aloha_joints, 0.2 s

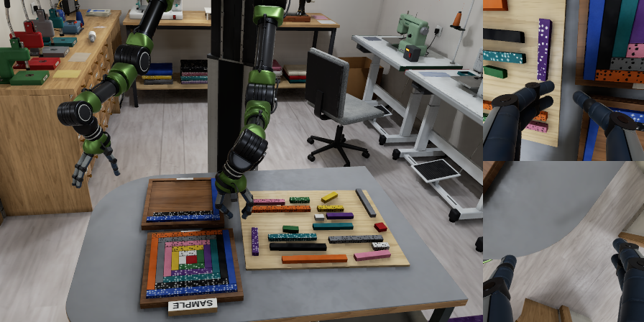R joints -9 45 40 14 -110 22, 685 -99 97, 20 2 -98, 96 -22 19, 126, tips 0 -75 146, 12 74 147, -12 74 147. L joints 20 27 70 29 -92 101, 613 383 87, -10 16 -98, 47 -86 -19, 25, tips 0 21 146, 12 -21 147, -12 -21 147. Torso joints 732. Base. Camera 1437 773 828, -77 -36 -52, -45 89 4
[0.345, 0.473, 1.218, 0.503, -1.601, 1.770, 0.20, 0.000, 0.021, 0.146, 0.012, -0.021, 0.147, -0.012, -0.021, 0.147, -0.160, 0.791, 0.696, 0.249, -1.927, 0.391, 1.00, 0.000, -0.075, 0.146, 0.012, 0.074, 0.147, -0.012, 0.074, 0.147, 0.732, 0.000, 0.000, 0.000]

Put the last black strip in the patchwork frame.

[0.496, 0.454, 1.239, 0.490, -1.403, 2.081, 0.20, 0.000, 0.021, 0.146, 0.012, -0.020, 0.147, -0.012, -0.021, 0.147, -0.160, 0.791, 0.695, 0.249, -1.926, 0.391, 1.00, 0.000, -0.075, 0.146, 0.012, 0.074, 0.147, -0.012, 0.074, 0.147, 0.732, 0.000, 0.000, 0.000]
